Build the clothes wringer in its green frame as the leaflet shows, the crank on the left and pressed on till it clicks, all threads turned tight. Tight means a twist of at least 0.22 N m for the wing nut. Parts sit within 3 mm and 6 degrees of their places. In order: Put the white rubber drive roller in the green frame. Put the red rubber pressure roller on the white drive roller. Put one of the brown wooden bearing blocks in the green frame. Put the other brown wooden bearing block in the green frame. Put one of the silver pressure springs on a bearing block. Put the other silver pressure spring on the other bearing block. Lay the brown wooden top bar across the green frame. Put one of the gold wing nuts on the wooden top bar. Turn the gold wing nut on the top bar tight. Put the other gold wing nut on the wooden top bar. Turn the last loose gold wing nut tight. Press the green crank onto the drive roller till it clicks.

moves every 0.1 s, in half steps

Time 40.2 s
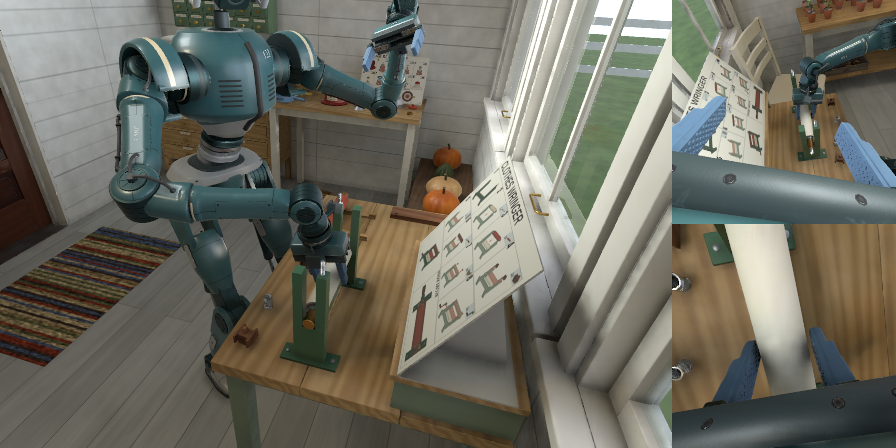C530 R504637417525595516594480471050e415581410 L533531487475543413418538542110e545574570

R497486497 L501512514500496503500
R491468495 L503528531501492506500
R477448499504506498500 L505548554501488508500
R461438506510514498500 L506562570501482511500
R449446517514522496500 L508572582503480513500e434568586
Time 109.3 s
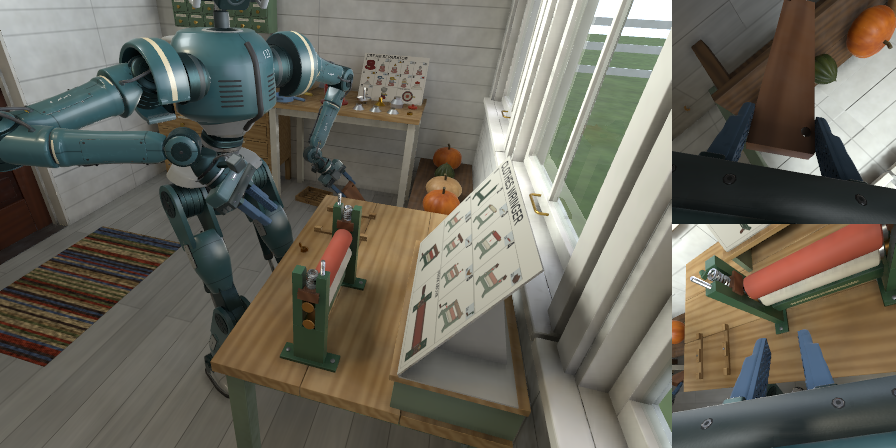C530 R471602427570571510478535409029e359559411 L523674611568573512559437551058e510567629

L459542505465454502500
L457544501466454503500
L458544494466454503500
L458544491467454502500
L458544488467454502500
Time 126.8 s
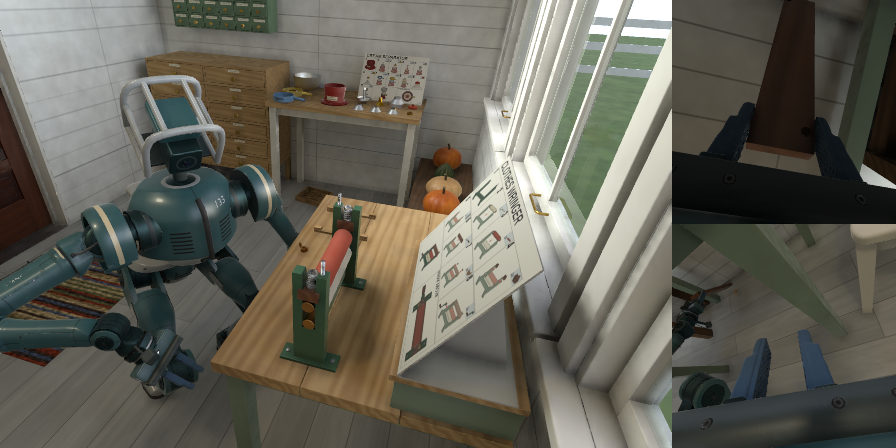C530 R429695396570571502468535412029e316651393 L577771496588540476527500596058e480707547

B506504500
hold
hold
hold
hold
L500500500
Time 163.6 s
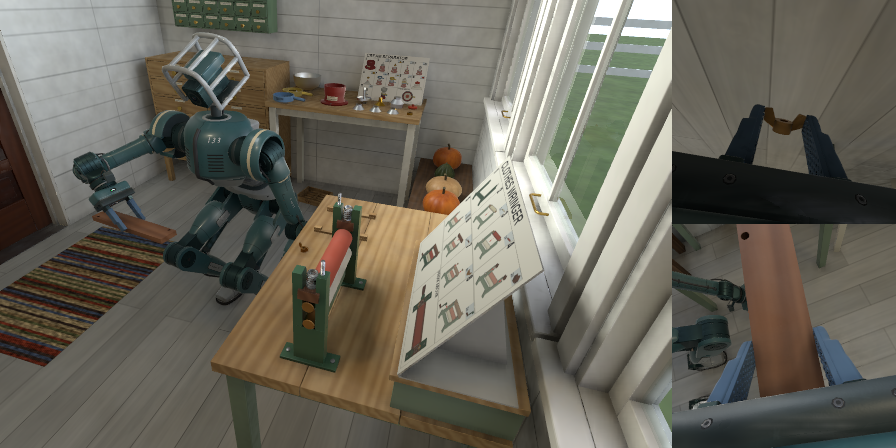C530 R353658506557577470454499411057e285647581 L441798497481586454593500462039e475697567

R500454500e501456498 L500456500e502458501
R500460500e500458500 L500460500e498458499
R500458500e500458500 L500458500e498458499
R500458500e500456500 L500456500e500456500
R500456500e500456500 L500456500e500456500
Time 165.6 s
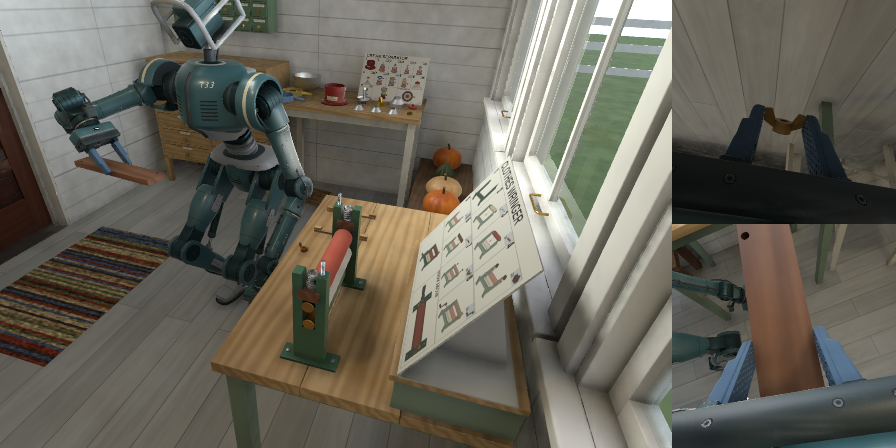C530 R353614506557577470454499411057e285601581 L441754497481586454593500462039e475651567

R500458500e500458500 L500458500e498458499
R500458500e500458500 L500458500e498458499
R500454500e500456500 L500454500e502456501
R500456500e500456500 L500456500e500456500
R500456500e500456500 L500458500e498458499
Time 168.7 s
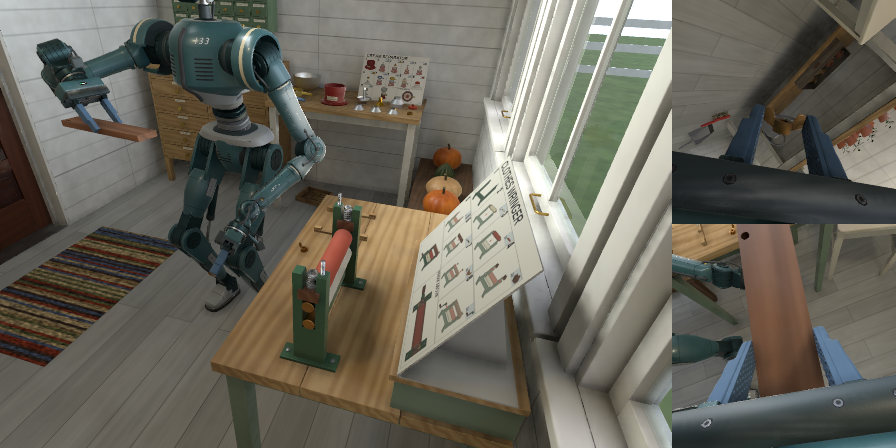C530 R353584506557577470454499411057e285570581 L419676474460555427520427435039e487613563

L495422481462540468500
L497424485460540467500
L498422483459538468500
L502424486459538468500
L505428488459538468500
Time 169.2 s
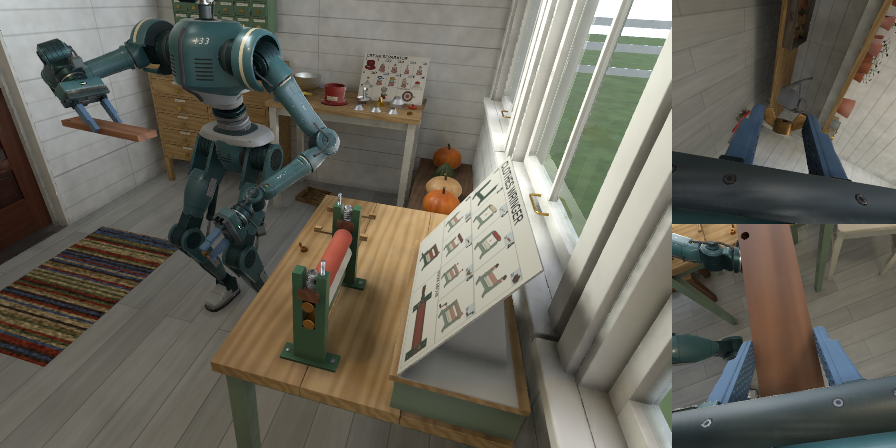C530 R353584506557577470454499411057e285570581 L418656469447541426477409467039e498604557

L509434492457538470500
L513440497455538473500
L519444503455538476500
L526450509454538477500
L532454511453538479500
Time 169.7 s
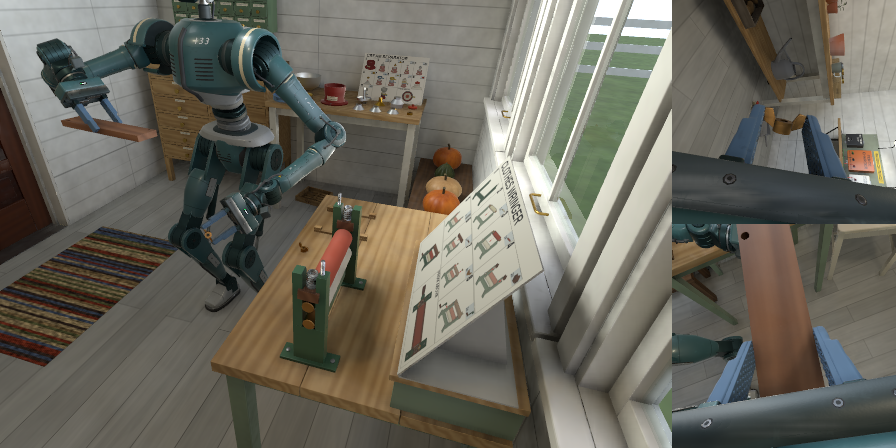C530 R353584506557577470454499411057e285570581 L422640469430526434452414518039e502603564

L537460515451538480500
L540462518450538482500
L542466522450538482500
L542466525449538483500
L542468525450540485500
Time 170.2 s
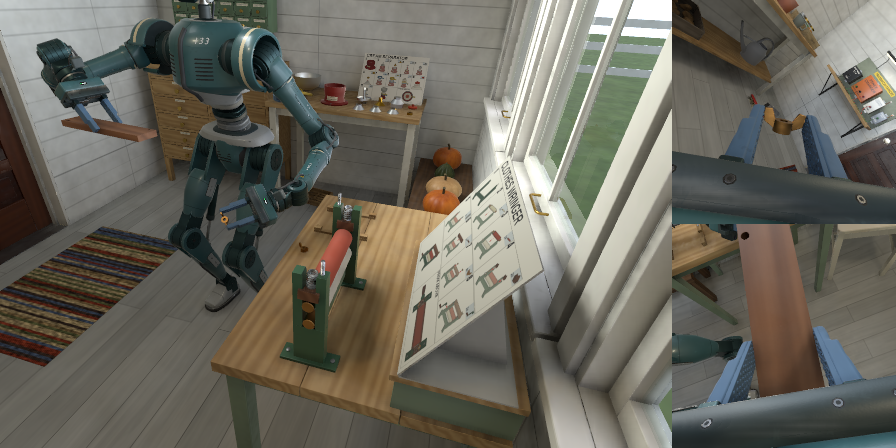C530 R353584506557577470454499411057e285570581 L433630474413513453454443568039e497607571

L542468522450540485500
L542468522450540485500
L543470523452538483500
L540474523453536484500
L533478517463528488500
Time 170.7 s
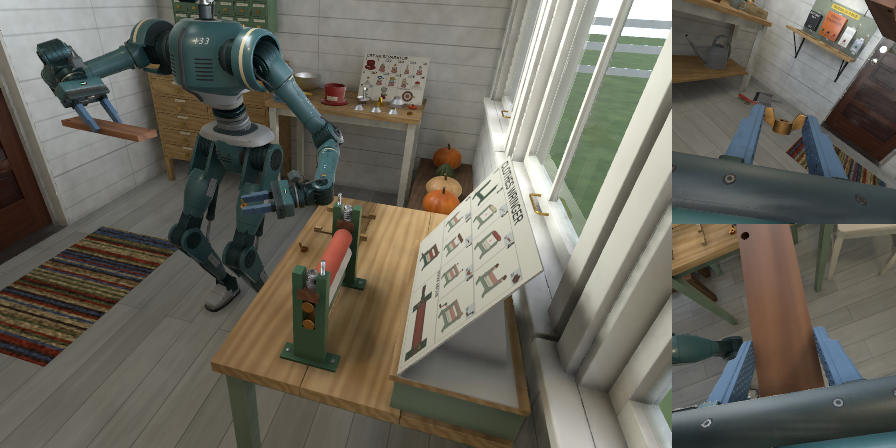C530 R353584506557577470454499411057e285570581 L445622480403511480479486597039e501603564

L522486511475520492500
L512492507488512495500
L503498503
L500500500500500500500
hold
hold
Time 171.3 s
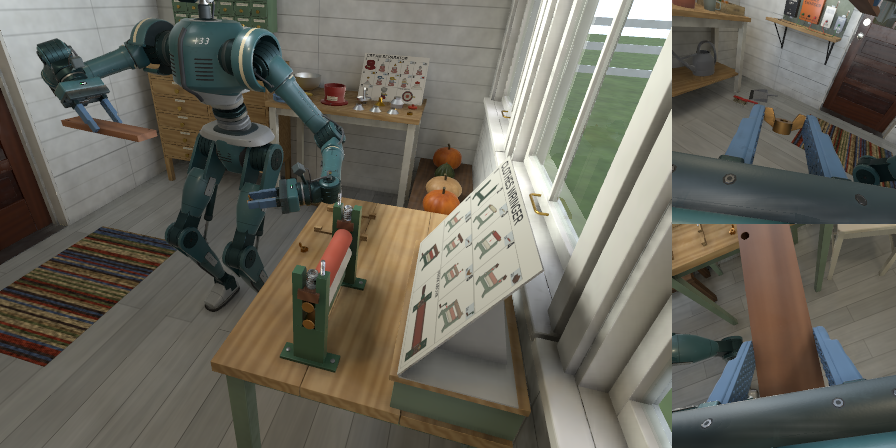C530 R353584506557577470454499411057e285570581 L448620481401513489488498599039e502602562

B502500504
B505500511
B509501519
B513502527
B517502535
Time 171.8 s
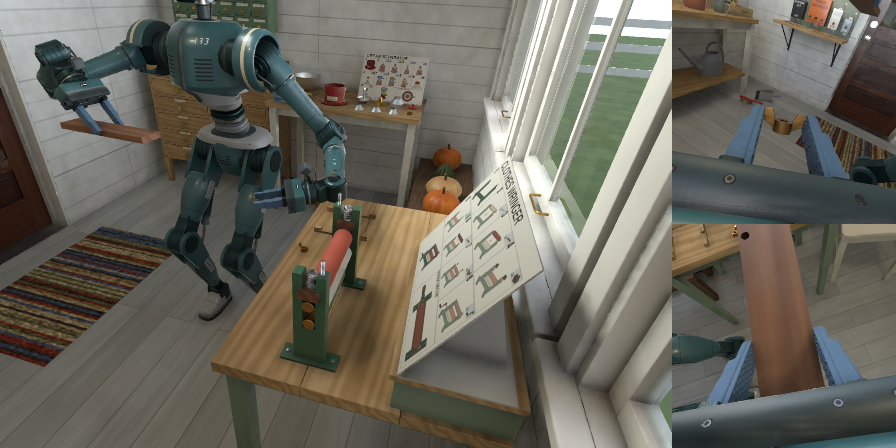C530 R357584501558577473458499409057e285570572 L453620481402513483483498599039e503602564

B520502542
B523503549
B526504556
B529504562
B531505567
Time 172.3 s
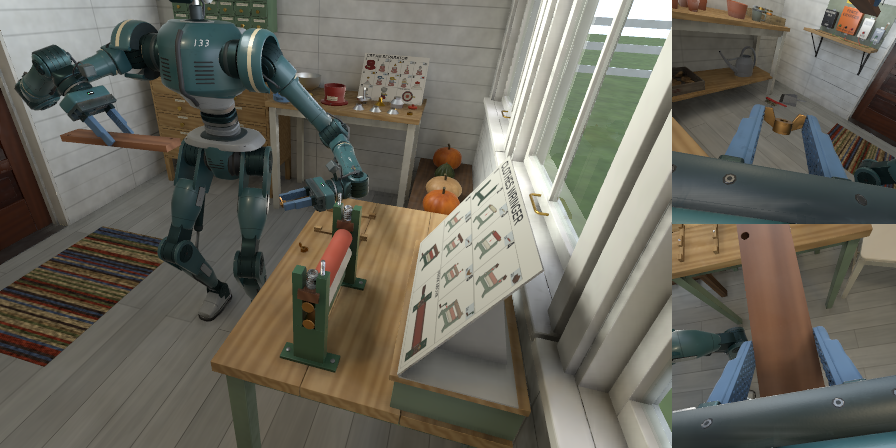C530 R372584484562577483474499403057e290570539 L470620480406513468467498594039e506602571

B533505571
B536506576
B538506580
B538506582
B539507584
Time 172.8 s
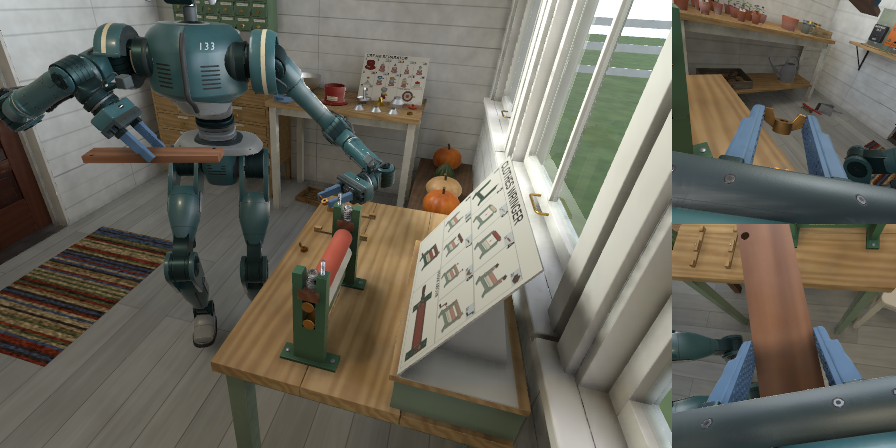C530 R406584460564577502504499400057e310570491 L501621486420513441440497580039e508602582

B540507585
B540507586
B540506586
B539506585
B538506582
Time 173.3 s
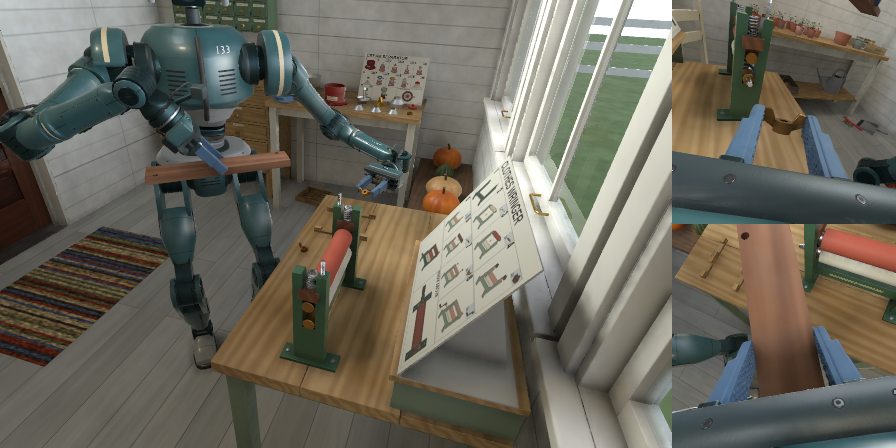C530 R447584447560577522535499406057e346570447 L529621501443513419418497557039e506602595

B537507580
B536506576
B534505572
B532505567
B529504563
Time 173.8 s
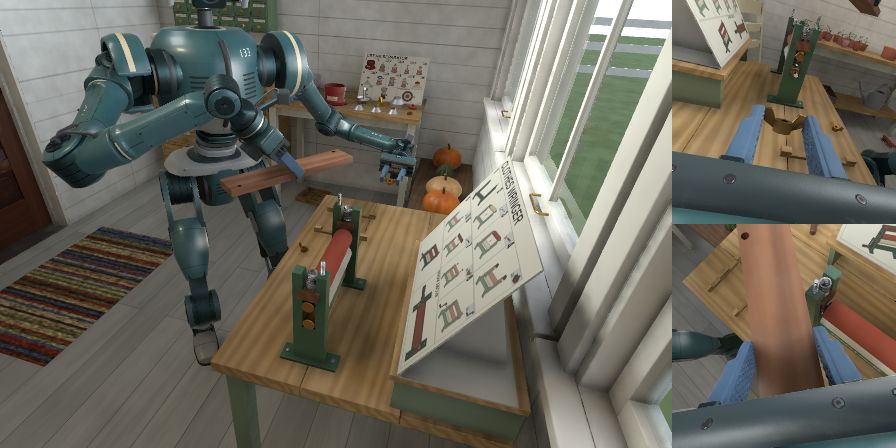C530 R485584447552577538559499420057e387570419 L549620522467513406406498533039e501602606

B526504557
B523503550
B521503543
B517502536
B513501529
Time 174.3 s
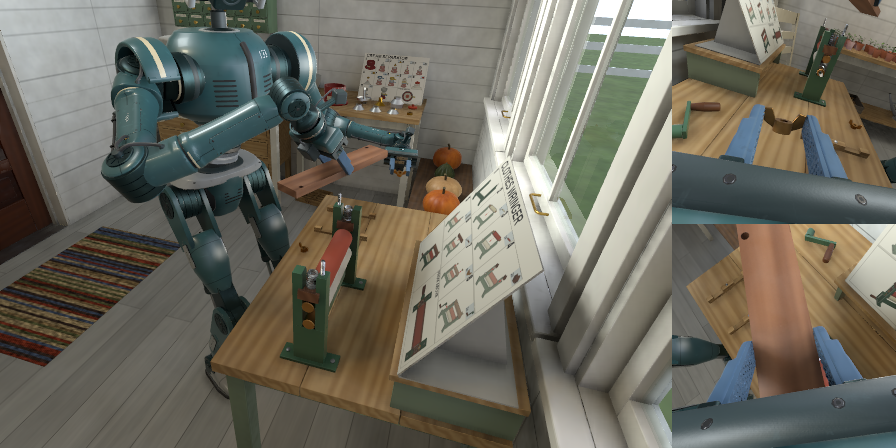C530 R509584453545577546573499431057e418570408 L559621537484513402401497516039e496602612

B510501521
B506501512
hold
hold
hold
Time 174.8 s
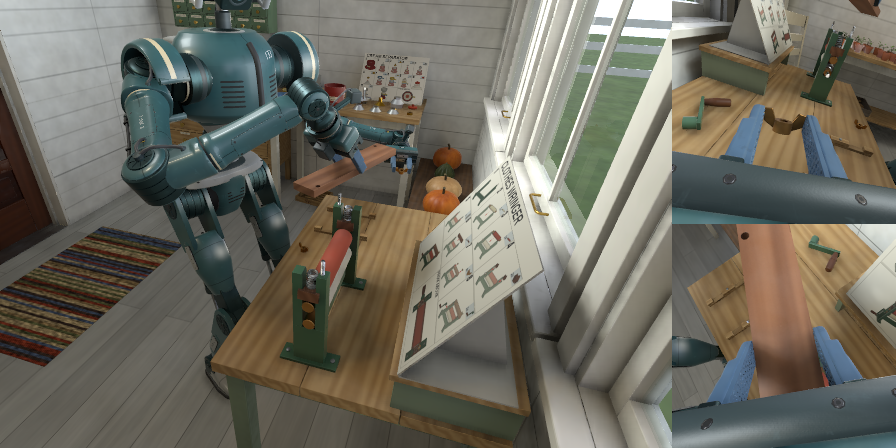C530 R514584455543577548575499434057e425570406 L560621541488513402401497512039e495602613

hold
hold
hold
L499520502
L499542502
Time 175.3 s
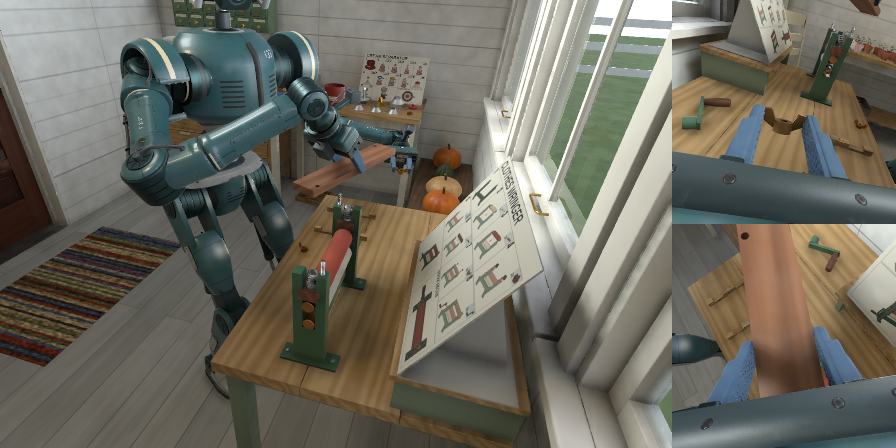C530 R514584455543577548575499434057e425570406 L560622541488513402401497512039e495602612

L496562502
L496570502
L496576502501500498500
L497576503
L497576503
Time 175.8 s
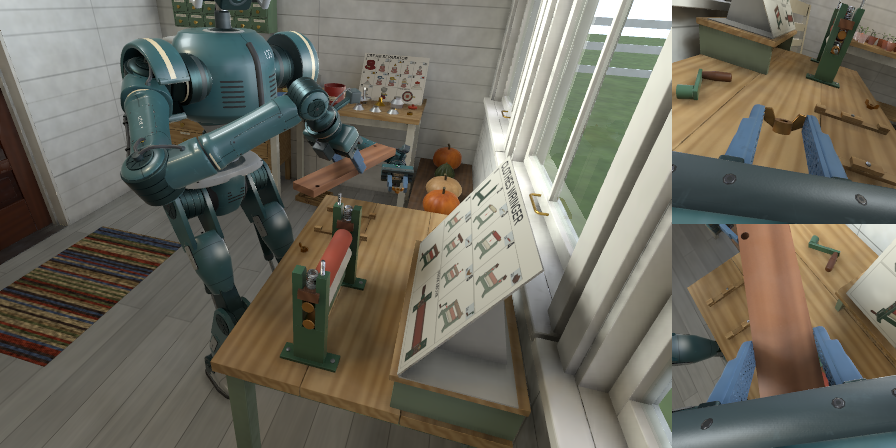C530 R514584455543577548575499434057e425570406 L560640542488513402401498512039e497607606

L497572503
L496560502
L497544500
L500522500
hold
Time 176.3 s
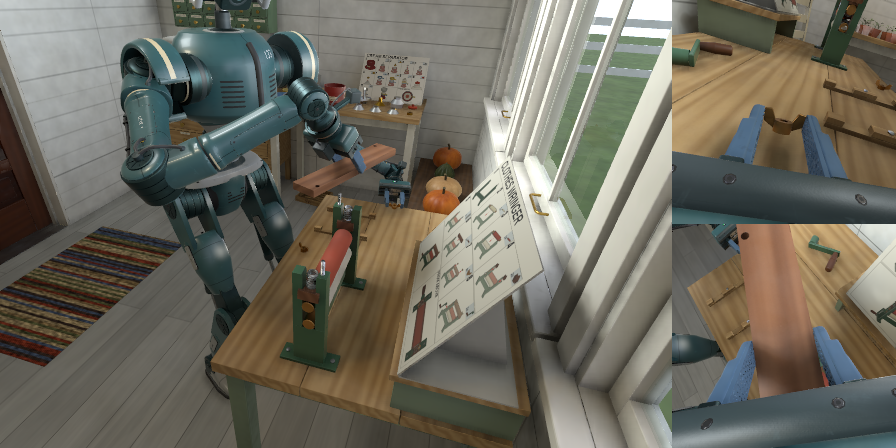C530 R514584455543577548575499434057e425570406 L559654543488513402401498512039e501609599

hold
hold
hold
L500500503
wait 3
L500506500
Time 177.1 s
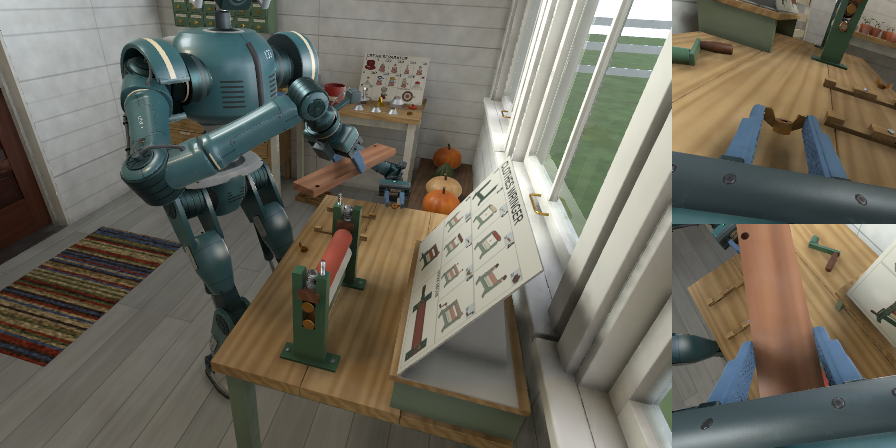C530 R514584455543577548575499434057e425570406 L559654543488513402401498512039e501609600

L500514500
L500518500
L500516500
hold
hold
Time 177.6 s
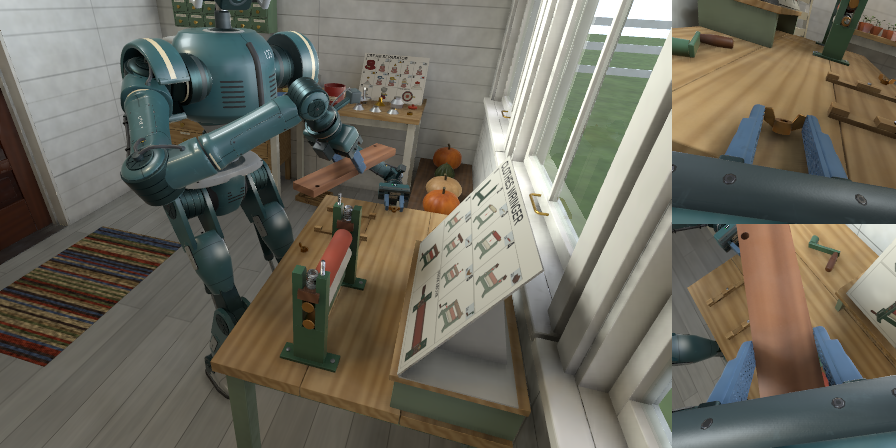C530 R514584455543577548575499434057e425570406 L559657543488513402401498512039e503610597

hold
L500502500
hold
L500502500
hold
hold
L500502500500500500513
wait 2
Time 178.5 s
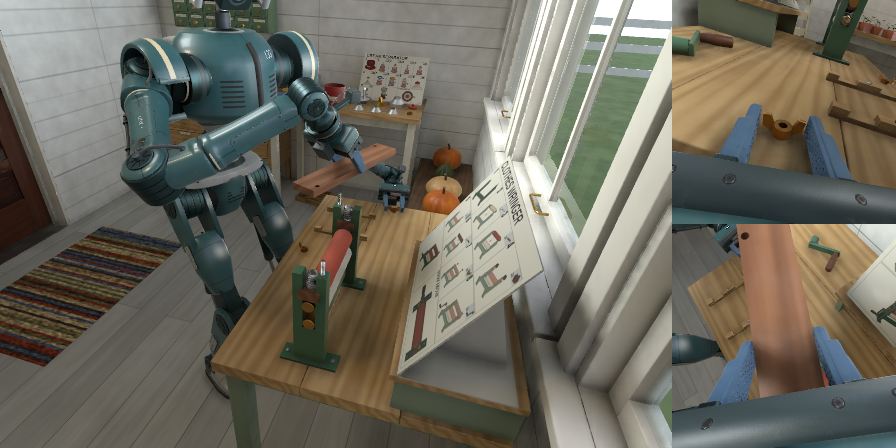C530 R514584455543577548575499434057e425570406 L559658543488513402401498512045e503610597

hold
hold
hold
R495502481500494500500 L500482503
R489506457500486500500 L502460504
R482510428502478501500 L502440507
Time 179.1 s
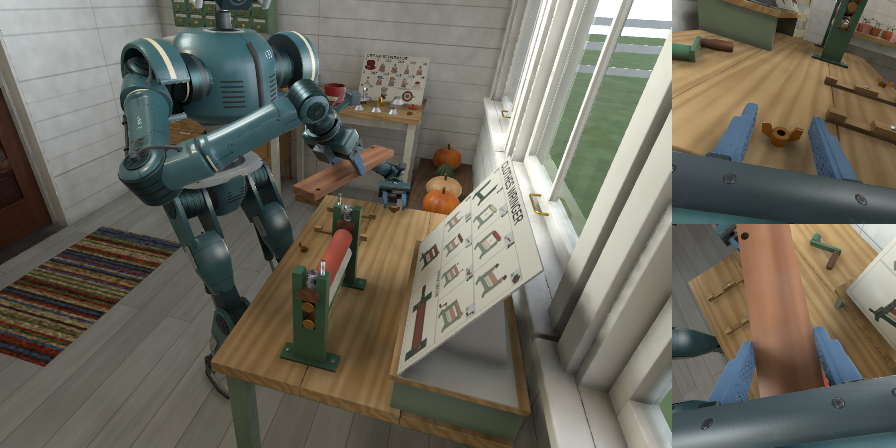C530 R513584450540577550579499438057e423570406 L559654543488513402401498512052e501609600

R478512411502472501500 L502428507503498500500
R477514400500468500500 L510424503512494502500
R475516399500468500500 L518428500523488504500
R475514401500470500500 L530450492536480504500e482462553
R479514410500472500500 L538474485549474504500e498454550
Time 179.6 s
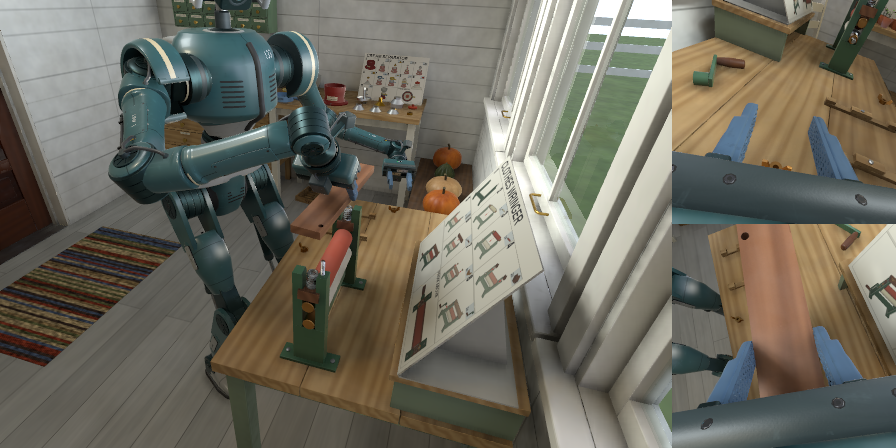C530 R506589425525576560592500462057e421568404 L563637543496530405400495503052e495601613

R487522440498482499500 L542484483555470506500
R495528472497490500500 L541486485555470506500
R498520493 L537486489550470505500
L533486491544472503500
R500500500 L525488492534480503500
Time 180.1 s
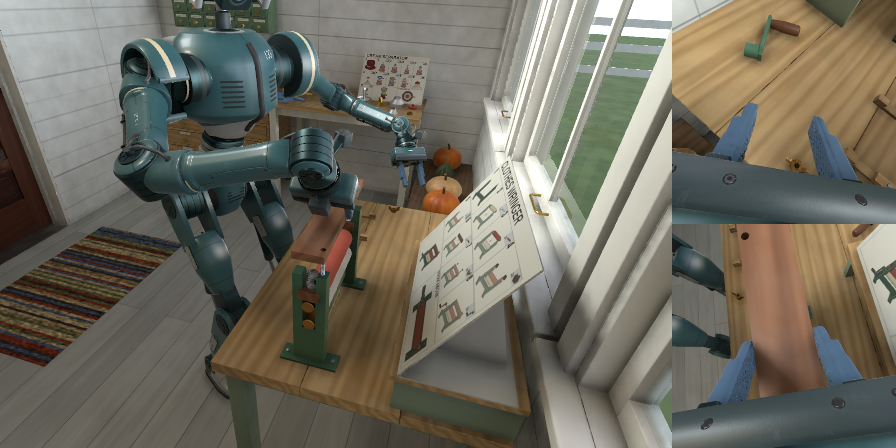C530 R503593417519577561596500471057e423567405 L573633539517570430403498475052e507581624

R500500500 L517490496522486502500
L510494498512492502500
hold
hold
hold
hold
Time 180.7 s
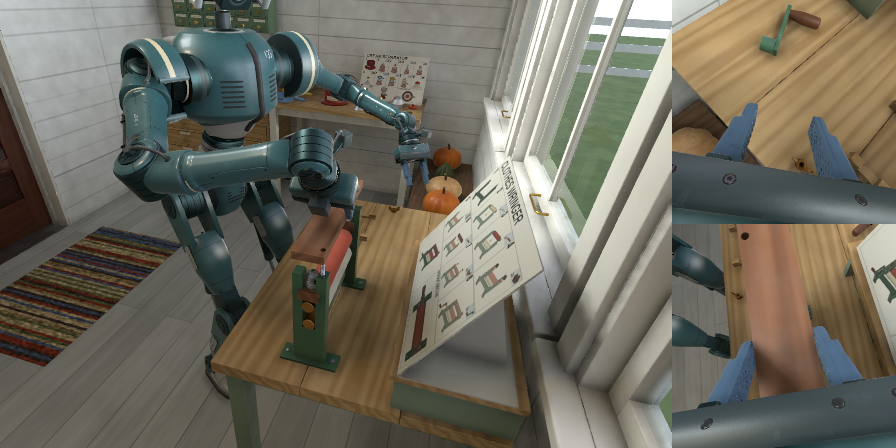C530 R503594417519577561596500470057e423567405 L575632538520577439405500469052e513574624

hold
R499498502 L500502500
hold
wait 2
R500508500 L497500500
R500516500497500500500
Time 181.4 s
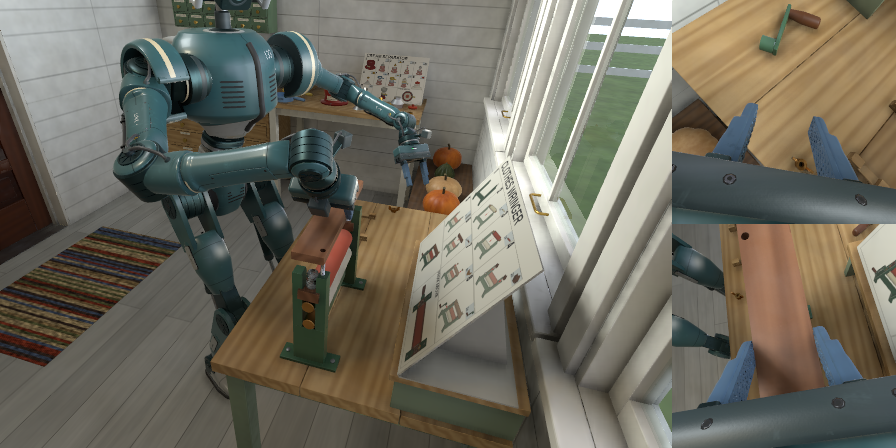C530 R503594417519577561596500470057e423567405 L575632538520577439405500469052e512574624

R502518501496500502500 L500500500
R502514501
R500516500
R500518500498500499500
R500524500
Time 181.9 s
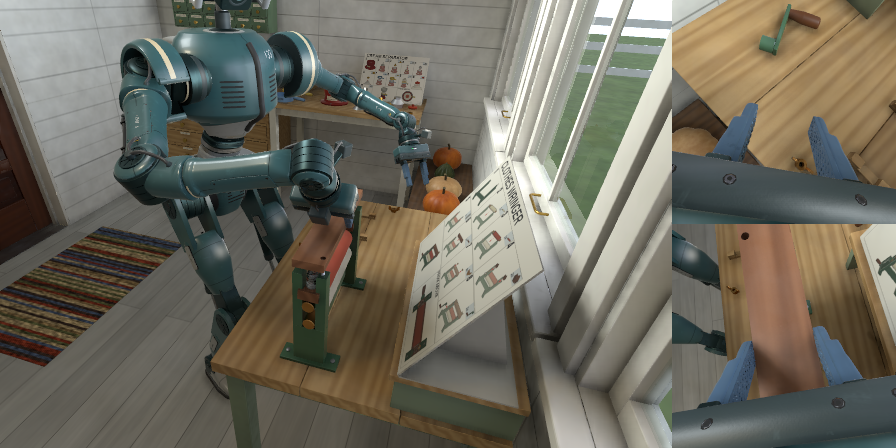C530 R504599417519579559596499471057e423569405 L575632538520577439405500469052e512574624

R500526500
R500526500
R500520500
R500510500
hold
hold
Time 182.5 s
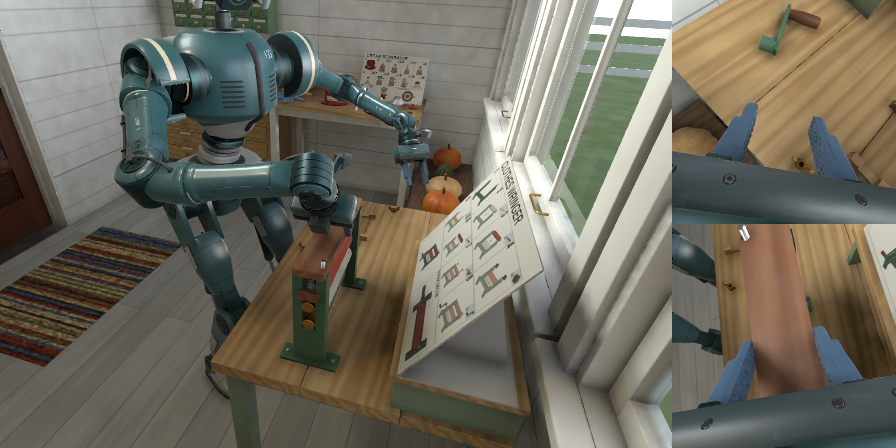C530 R503604417518579559596500471057e422571406 L575632538520577439405500469052e512574624

R500500500
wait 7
R500500500500500500510
hold
hold
hold
hold
hold
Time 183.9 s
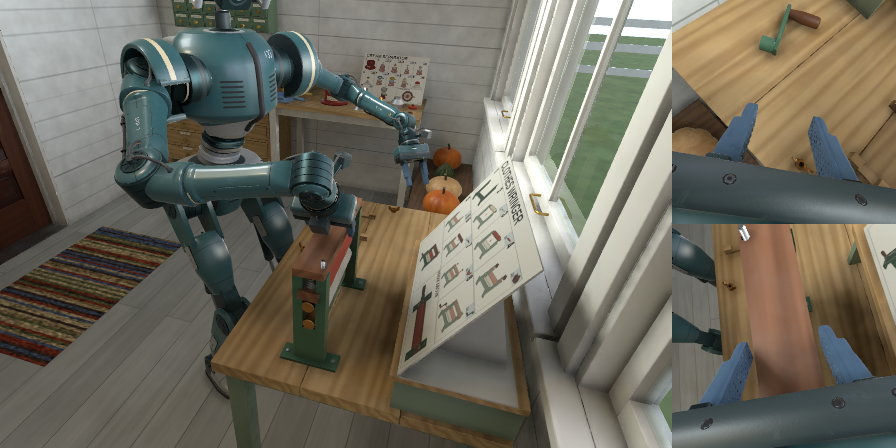C530 R503604417518579559596500471067e422571406 L575632538520577439405500469052e512574624

R496482492 L492508504502490501497
R486464486500504500500 L481520507503476503500
R456458497501516498500 L467532512505462504497
R425466515501526498500 L459540515506450505500e448542506
R406476529502534501500 L452544517508442506497e429572495
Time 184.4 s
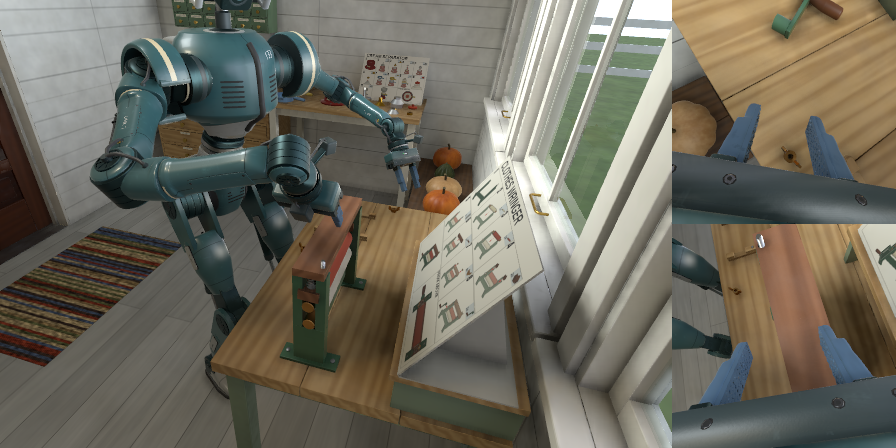C530 R495597417525578557592499461067e410570403 L569638541532580449416499446047e505578626

R405488536503540500500 L453546518508440506500
R414514538503552500500 L456544518506444505497
R431542536503562500500 L460538516506450505500
R463568526506564499500 L469528513505460504497
R491580514504560498500 L480520509503474503500
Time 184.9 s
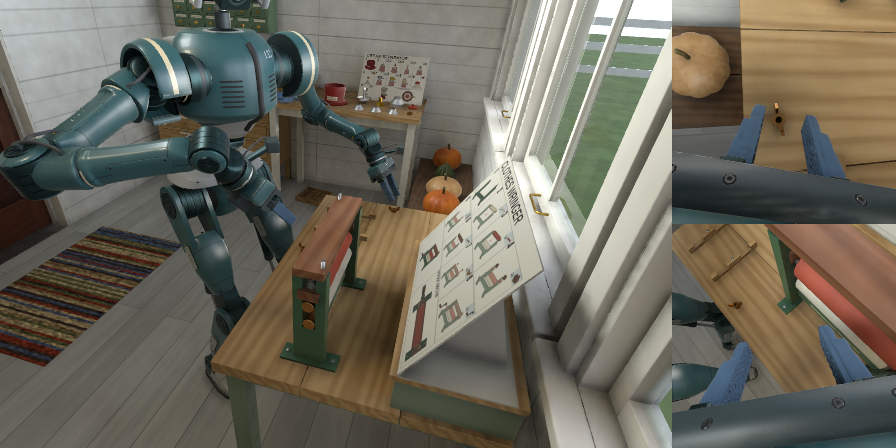C530 R476602426550577539563499422067e375568405 L558648545548583472450500414038e486598620

R508570506503546500500 L491512505502488501497
R510548503503530500500 L499504502502496501500
R507524501501514498500 L500500500
L500500500
hold
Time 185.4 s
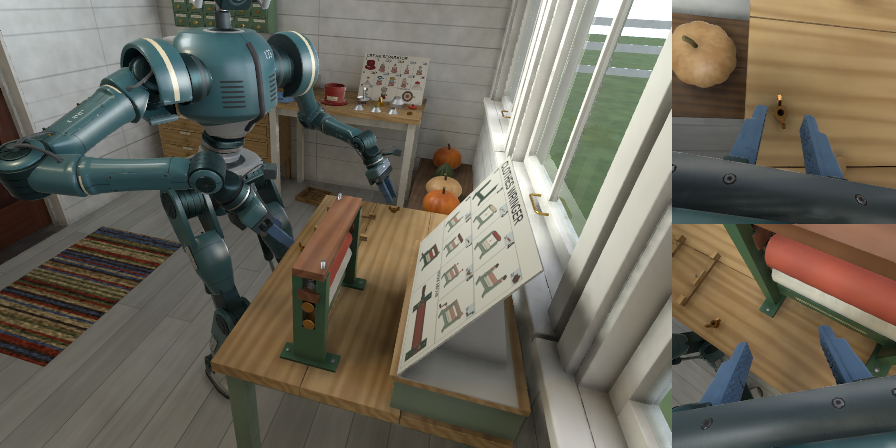C530 R478614427558576527542500409067e371570407 L557649546548584476455500411035e484600618

R500500500
hold
hold
hold
R501502498
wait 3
L506514499
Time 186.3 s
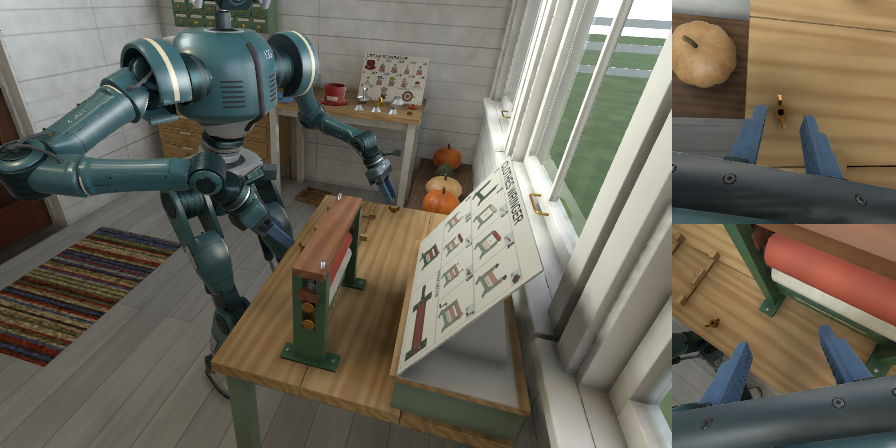C530 R478614427558576527543500410067e371570407 L557649546548584476455500411035e484600618

L511530496
L512536495
L512534495
L509530495
L508524494
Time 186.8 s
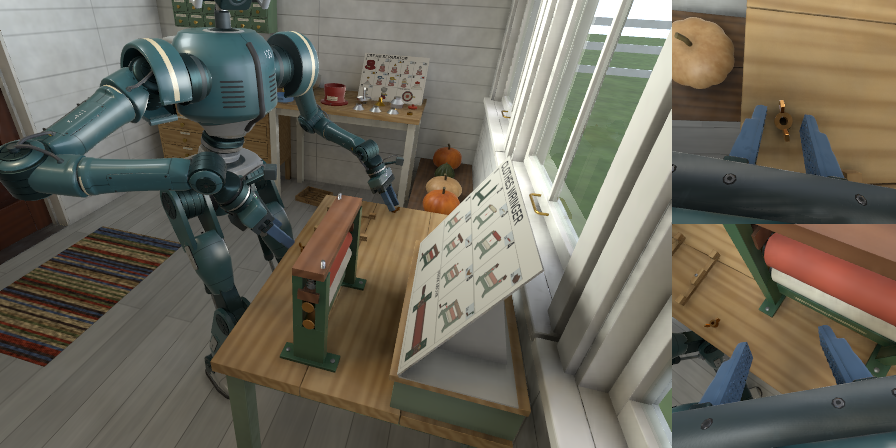C530 R478614427558576527543500410067e371570407 L560658545548584476455500411035e485603615

L504514498
hold
hold
L500500500500500500465
hold
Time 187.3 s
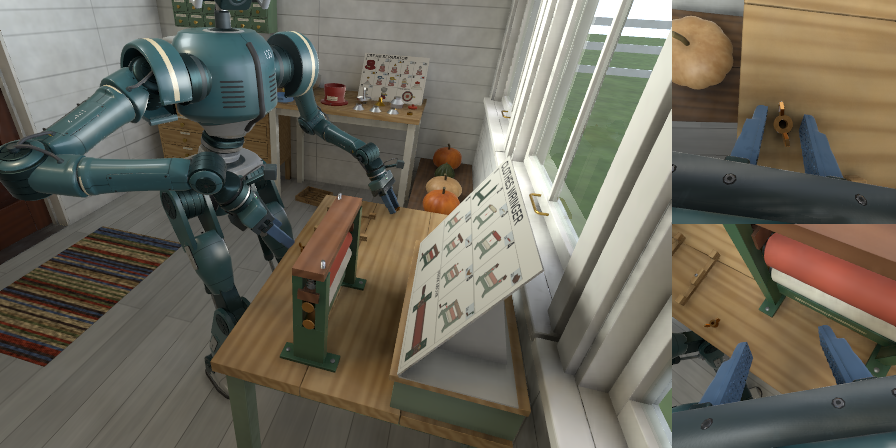C530 R478614427558576527543500410067e371570407 L561659544548584476455500411029e485604614

hold
hold
hold
hold
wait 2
L493480505
